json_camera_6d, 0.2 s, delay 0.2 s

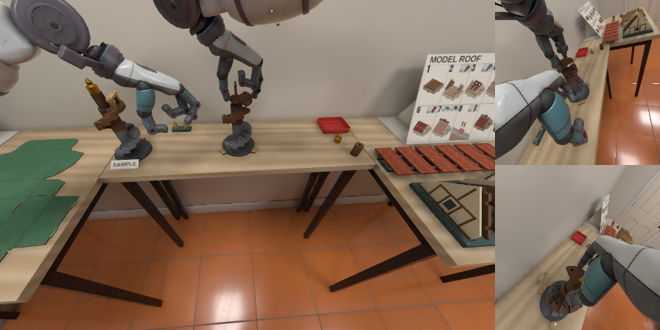R -17 -214 514, -3 59 80, 97 -16 16, 43, tips 22 14 153, 21 98 154, 9 55 81. L -188 -100 458, 10 76 64, -79 45 -42, 26, tips 24 -26 133, 25 -91 136, 9 -54 93. Base. Camera 432, 0 -68 -73
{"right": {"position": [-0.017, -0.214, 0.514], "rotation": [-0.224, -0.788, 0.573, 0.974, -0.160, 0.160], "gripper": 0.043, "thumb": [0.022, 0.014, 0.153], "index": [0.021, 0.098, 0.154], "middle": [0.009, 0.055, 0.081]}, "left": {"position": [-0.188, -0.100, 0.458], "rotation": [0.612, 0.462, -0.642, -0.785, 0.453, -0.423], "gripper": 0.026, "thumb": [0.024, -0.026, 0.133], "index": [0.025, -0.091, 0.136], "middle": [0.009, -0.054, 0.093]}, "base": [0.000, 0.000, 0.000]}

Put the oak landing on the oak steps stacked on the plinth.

{"right": {"position": [-0.017, -0.204, 0.524], "rotation": [-0.233, -0.786, 0.573, 0.972, -0.167, 0.166], "gripper": 0.028, "thumb": [0.021, 0.020, 0.153], "index": [0.022, 0.092, 0.155], "middle": [0.009, 0.055, 0.081]}, "left": {"position": [-0.188, -0.100, 0.458], "rotation": [0.612, 0.462, -0.642, -0.785, 0.453, -0.422], "gripper": 0.026, "thumb": [0.024, -0.025, 0.133], "index": [0.025, -0.091, 0.135], "middle": [0.009, -0.054, 0.092]}, "base": [0.000, 0.000, 0.000]}
